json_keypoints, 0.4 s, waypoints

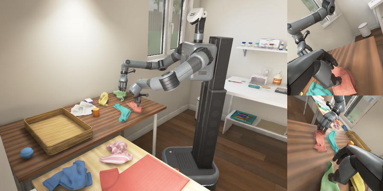R 584 -282 841, 0 1 -100, 22 98 1, 40, tips 17 18 124, 26 76 124, 6 75 125, -15 75 121. L 463 -40 801, -2 -23 -97, 11 97 -23, 35, tips 17 -21 123, 26 -73 125, 6 -73 124, -15 -73 121. Base. Camera 510 1284 1378, -6 -93 -36, -100 6 2
{"right": {"points": [584.5, -283.2, 960.6, 577.5, -311.4, 840.4, 590.7, -252.6, 840.9], "thumb": [16.7, 18.4, 123.6], "index": [26.1, 75.5, 124.5], "middle": [5.6, 74.9, 124.6], "ring": [-15.1, 75.4, 120.9]}, "left": {"points": [465.9, -12.5, 917.7, 466.0, -13.1, 794.6, 460.2, -66.1, 807.1], "thumb": [16.9, -21.4, 123.5], "index": [25.9, -72.6, 124.7], "middle": [5.6, -72.6, 124.4], "ring": [-14.9, -73.1, 121.1]}, "base": [0.0, 0.0, 0.000]}

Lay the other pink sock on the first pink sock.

{"right": {"points": [584.3, -283.1, 960.9, 577.4, -311.4, 840.7, 590.6, -252.6, 841.2], "thumb": [16.8, 18.2, 123.6], "index": [26.1, 75.6, 124.4], "middle": [5.6, 74.8, 124.6], "ring": [-14.9, 75.5, 120.8]}, "left": {"points": [475.1, 37.2, 934.8, 473.0, 25.2, 812.0, 462.3, -27.6, 830.6], "thumb": [17.0, -19.8, 123.5], "index": [25.8, -73.2, 124.7], "middle": [5.6, -73.9, 124.4], "ring": [-14.9, -74.3, 121.1]}}
